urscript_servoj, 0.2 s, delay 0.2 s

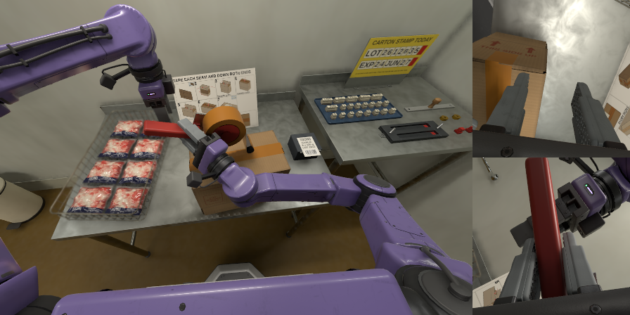R joints 56 29 101 127 157 -54 -151, 459 106 404, 70 66 26, 2 -38 93, 26. L joints 126 35 65 87 -27 -108 -1, 538 168 381, 1 0 -100, 99 15 1, 47. Torso joints 826. Base. Head -4 54. Camera 124 -5 733, 58 -4 -81, -7 -100 0
servoj([0.9709, 0.5107, 1.7686, 2.2090, 2.7374, -0.9486, -2.6412]) # right
rq_move(184) # right
servoj([2.1960, 0.6097, 1.1384, 1.5206, -0.4732, -1.8819, -0.0238]) # left
rq_move(127) # left
set_torso([0.826])
set_base([0.000, 0.000, 0.0000])
set_head([-0.0686, 0.9440])

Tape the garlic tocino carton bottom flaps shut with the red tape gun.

servoj([1.1479, 1.0827, 1.5382, 2.2923, 1.4730, -0.7291, -1.6495]) # right
rq_move(255) # right
servoj([2.0153, 0.9476, 1.1657, 1.7052, -0.4572, -1.6097, -0.1849]) # left
rq_move(119) # left
set_base([0.000, 0.000, -0.0002])
